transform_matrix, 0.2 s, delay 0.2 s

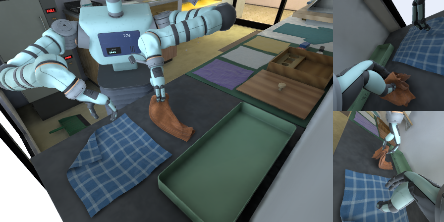R 561 -80 893, 0 0 -100, 21 98 0, 40, tips 13 13 104, 18 66 105, 3 66 106. L 498 115 890, 1 0 -100, -99 -14 -1, 6, tips 13 -31 103, 17 -49 104, 4 -50 104. Base. Camera 1064 33 1310, -75 15 -65, 21 98 -1
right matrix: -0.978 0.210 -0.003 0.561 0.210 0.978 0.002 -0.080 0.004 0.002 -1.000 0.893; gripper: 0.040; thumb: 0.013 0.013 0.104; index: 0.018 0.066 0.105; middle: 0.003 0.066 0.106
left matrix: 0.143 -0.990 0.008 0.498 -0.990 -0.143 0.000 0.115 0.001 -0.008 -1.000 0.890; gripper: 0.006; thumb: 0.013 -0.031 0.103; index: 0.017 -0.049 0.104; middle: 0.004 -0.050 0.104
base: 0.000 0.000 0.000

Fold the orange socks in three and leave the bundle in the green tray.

right matrix: -0.978 0.210 -0.003 0.561 0.210 0.978 0.003 -0.080 0.004 0.002 -1.000 0.893; thumb: 0.013 0.012 0.104
left matrix: 0.117 -0.992 0.039 0.536 -0.993 -0.117 0.004 0.129 0.000 -0.039 -0.999 0.971; gripper: 0.000; thumb: 0.014 -0.037 0.102; index: 0.017 -0.045 0.103; middle: 0.004 -0.048 0.104
